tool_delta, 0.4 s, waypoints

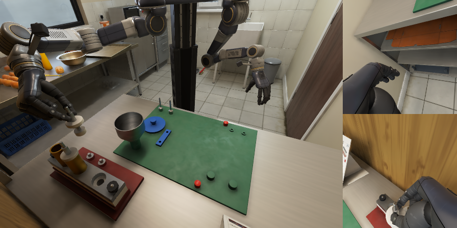R -286 242 315, 57 82 -3, -4 0 -100, 2, tips 16 33 124, 17 57 126, 6 45 63, -10 43 56, -22 42 51. L 433 488 734, -2 100 9, -26 -9 96, 96, tips 15 12 123, 21 -106 124, 4 -106 125, -13 -107 122, -28 -104 102. Base. Camera 1321, -3 63 78, 100 6 0

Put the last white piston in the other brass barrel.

R427519469489499515498t502516495i502484494m500500500r500499500l500500500 L500500500 B500500500
